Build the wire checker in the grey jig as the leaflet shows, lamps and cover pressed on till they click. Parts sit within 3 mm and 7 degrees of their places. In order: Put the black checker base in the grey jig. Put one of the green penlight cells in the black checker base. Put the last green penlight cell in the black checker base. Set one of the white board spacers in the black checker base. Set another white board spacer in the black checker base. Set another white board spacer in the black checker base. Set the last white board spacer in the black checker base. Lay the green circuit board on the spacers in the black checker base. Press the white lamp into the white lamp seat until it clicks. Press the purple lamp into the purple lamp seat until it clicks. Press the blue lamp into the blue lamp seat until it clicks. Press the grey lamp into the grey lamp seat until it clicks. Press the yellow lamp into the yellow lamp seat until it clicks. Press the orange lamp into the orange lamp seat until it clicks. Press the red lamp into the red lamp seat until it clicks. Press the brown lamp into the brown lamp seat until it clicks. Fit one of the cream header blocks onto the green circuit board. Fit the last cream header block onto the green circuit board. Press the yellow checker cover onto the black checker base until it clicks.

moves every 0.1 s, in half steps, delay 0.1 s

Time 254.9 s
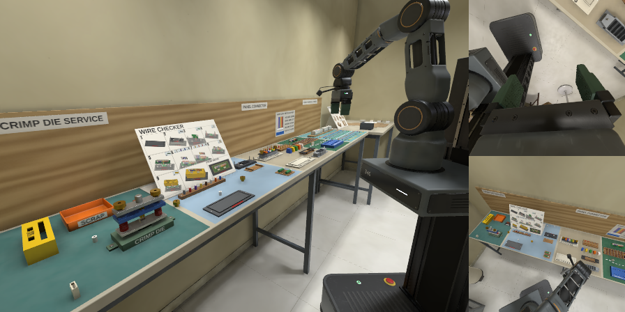C515 R627524516500600500502500600094e646442439

hold
R500506500
R500520500e500518500
R500536500e500536500
R500546500e500544500
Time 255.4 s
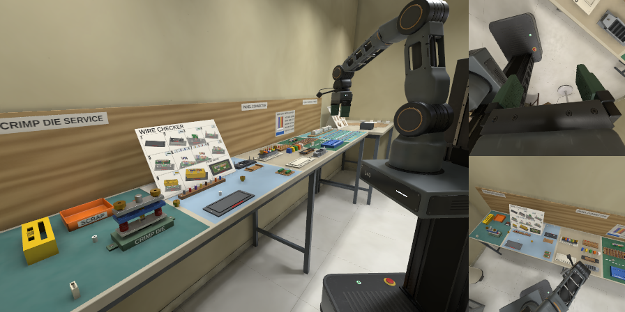C515 R627529516500600499502501600094e646446440

R500548500e499542502
R500544500e500540500
R500530500e501540496
R500514500e501526496
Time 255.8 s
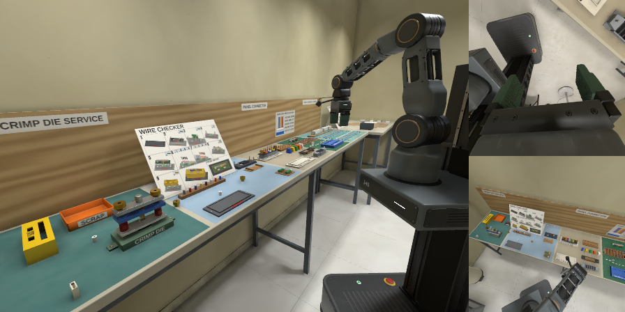C515 R627538516500600499502501600094e646455440

hold
hold
hold
hold
R492516516500492500460
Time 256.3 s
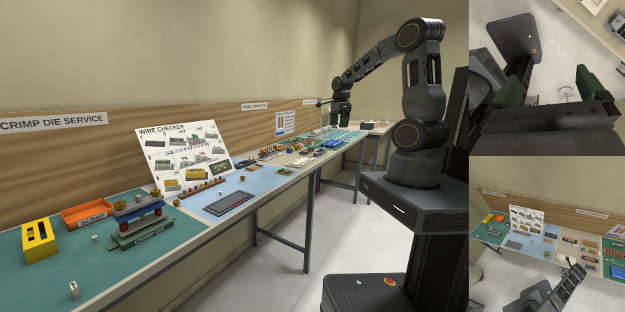C515 R627538516500600500502500600094e646456439

R484532539500486500460
R479544555500480500460
R476550558500476500500
R476552561502476501500
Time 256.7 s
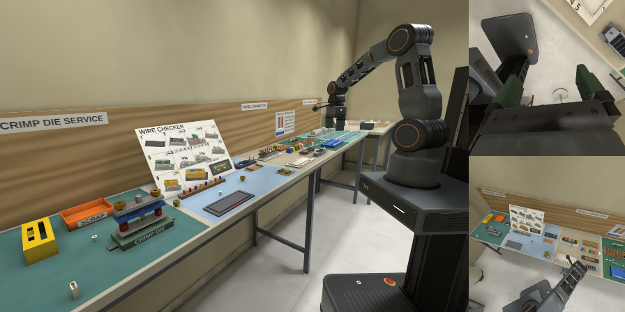C515 R623546525500600499490501600090e642460452

R478550559502478501467
R480542550503480500500
R484532539501484498500
R492518522500492500500
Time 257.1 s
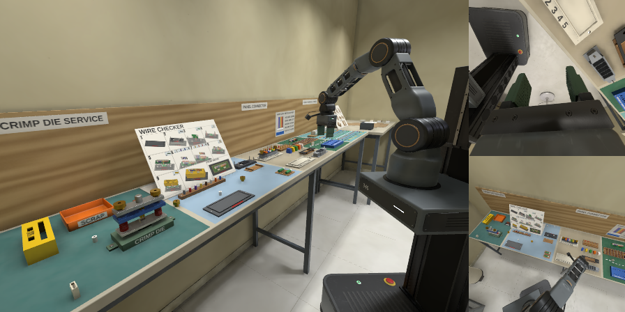C515 R618556536500600500474501597054e638467465

hold
hold
hold
B501500500
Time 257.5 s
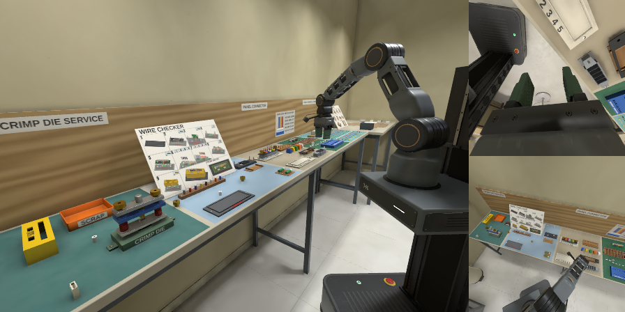C515 R618557538500600499472501596052e638467466

B509500500
B523500501
B538500502
B548500503
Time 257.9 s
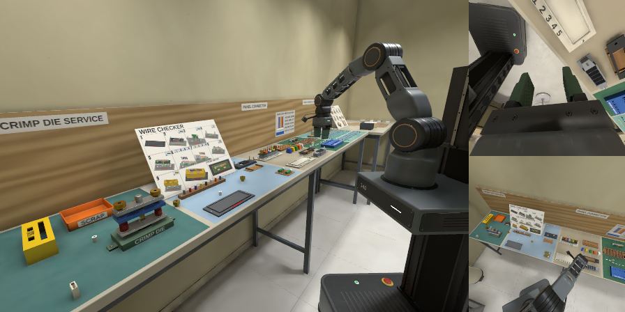C515 R611557538500600500472500596052e629467466

B552500503
B550500503
B541500503
B527500502
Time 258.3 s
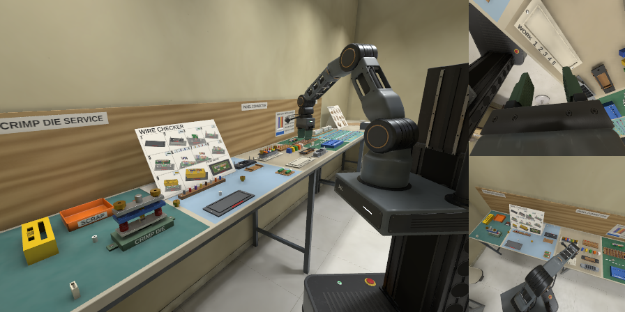C515 R588557538500600500471501596052e607467466

B512500502
B510500508
B522501521
R493502499 B538501535
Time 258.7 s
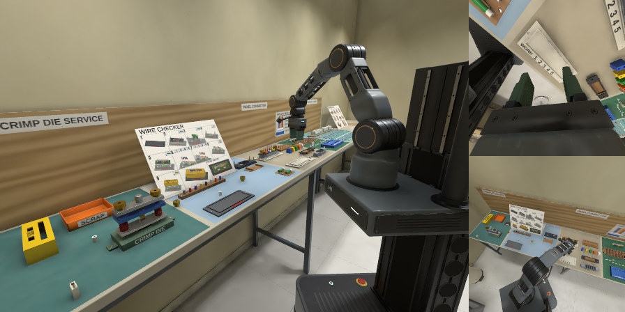C515 R581557538500600499470500596052e602467466

B549502544
R499500499 B552502547
B549502545
B541502536
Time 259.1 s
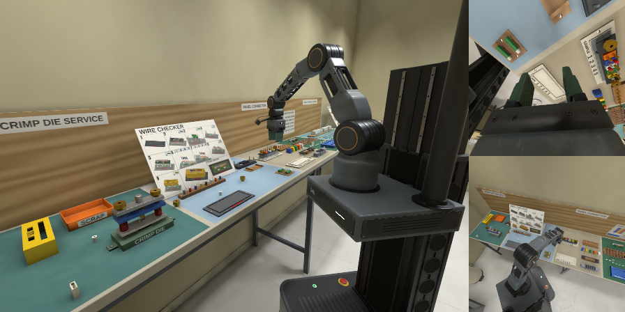C515 R542558528500600499457501590052e571467459

B527501524
B511500508
hold
hold
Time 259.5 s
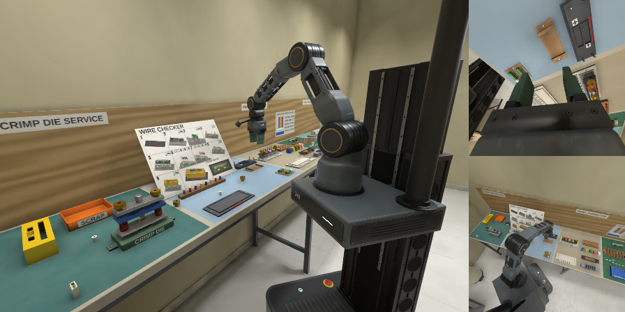C515 R526557522500600500452501587052e563467457

R500500500
hold
hold
hold
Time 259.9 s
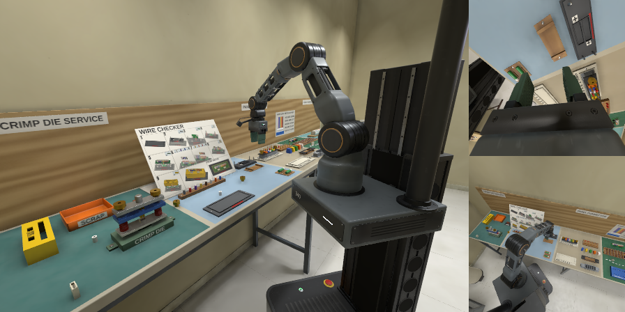C515 R527557523500600500452500588052e563467457

R486518524500490500500
R470538549500480500500
R460552565500474500500
R458556569500472500500
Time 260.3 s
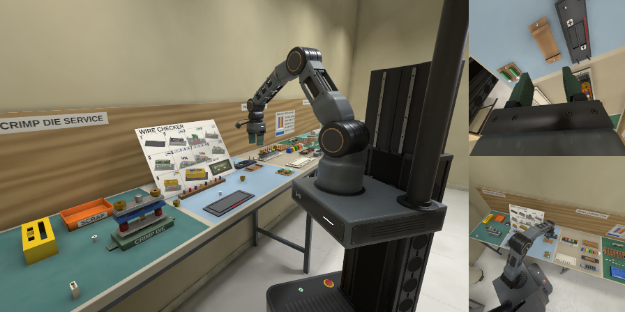C515 R523563530500600499443501582052e558475466

R459554568501472502500
R463550560503476500500
R477540539503484500500
R488532517501492502500
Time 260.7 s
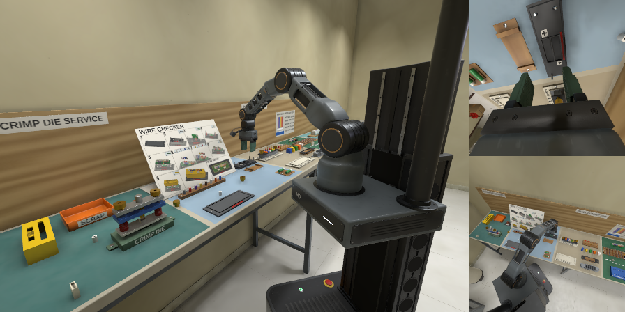C515 R515575543500600500429500570052e552489476

R498520507
R500510503
hold
hold
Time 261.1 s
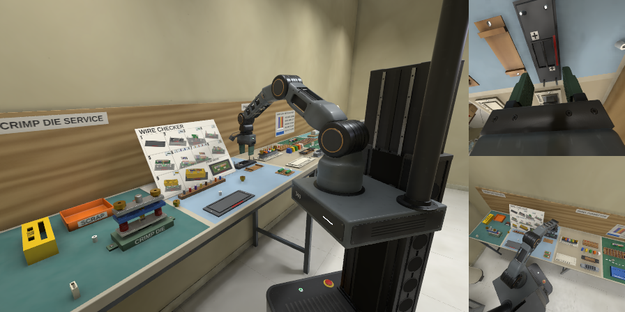C515 R514578545500600500427500568052e551491478

R500500500
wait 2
R493516491
R484532482
R482538481499500498500
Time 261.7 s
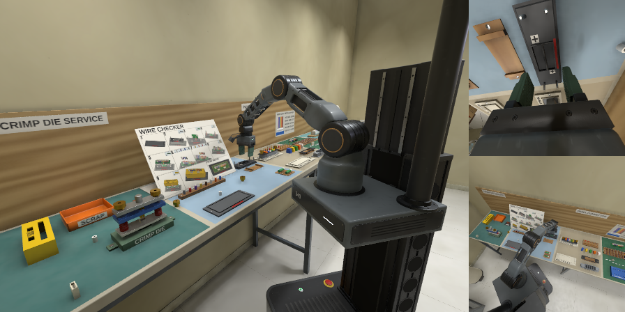C515 R512582543500600500427500568052e550492477

R486536486
R493534491
R496528495
R499516498
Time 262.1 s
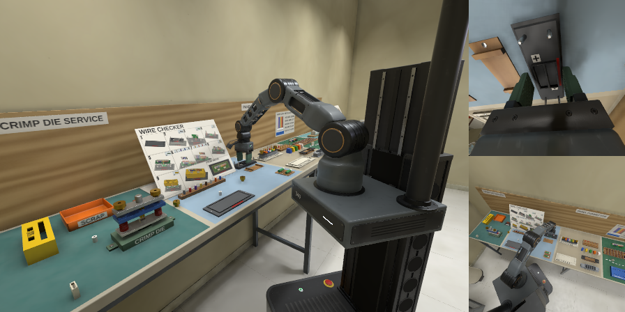C515 R510589541500600500427500568052e548495478

hold
hold
R501500502500500500460
R501500502500500500460
R500500500500500500460
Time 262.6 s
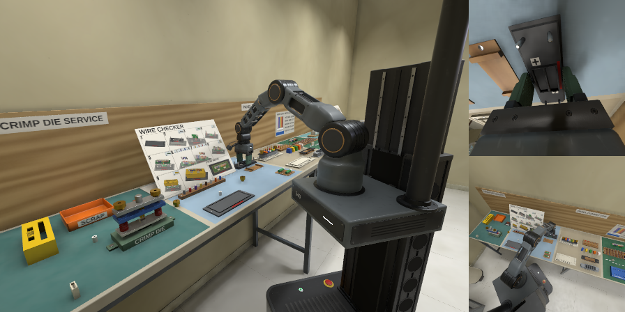C515 R510590541500600500427500568052e548495479

hold
hold
R500500500500500500490
R500502500500500500463
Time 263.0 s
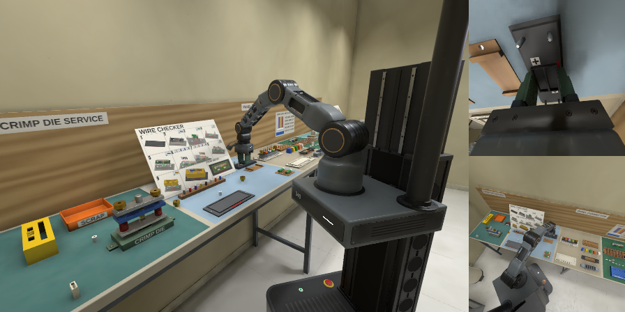C515 R510590541500600500427500568038e548495478

hold
hold
hold
hold
hold
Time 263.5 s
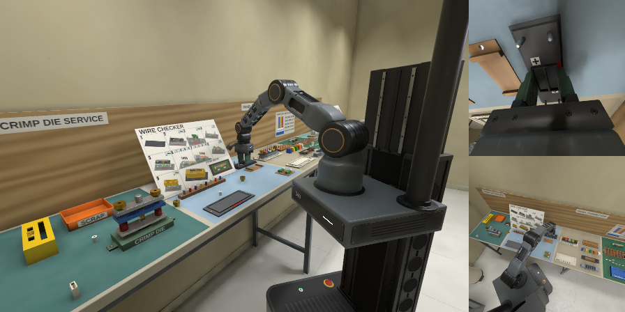C515 R510590541500600500427500568037e548495478

R500494500
R502484499500502500500
R504468489500514500500
R507458479500528500500
R507452474500534500500
